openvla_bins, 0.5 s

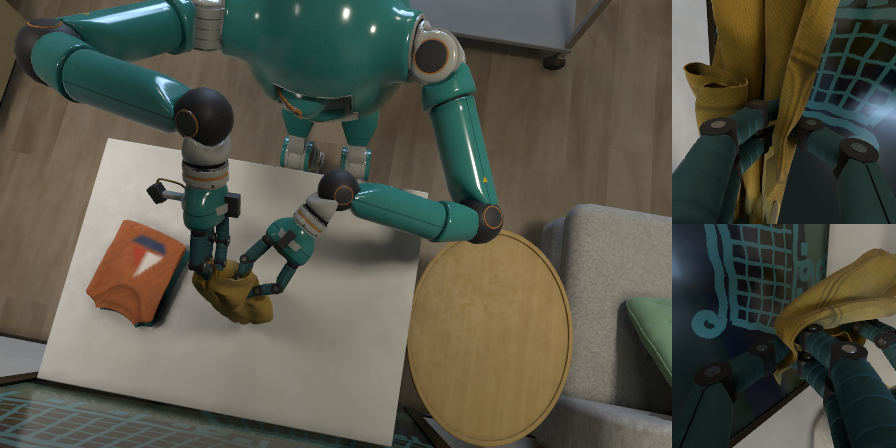R -189 70 712, -11 87 49, 12 -48 87, 0, tips 0 -3 143, 12 5 148, -12 1 148. L -156 112 842, -69 72 7, 71 69 -15, 0, tips 0 8 145, 12 -3 147, -12 -2 146. Base. Camera 1179, -1 -21 -98

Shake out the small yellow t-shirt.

128 128 128 128 128 126 1 128 128 128 128 128 128 128 128 128 134 129 127 125 139 128 0 128 128 128 128 128 128 128 128 128 128 128 128
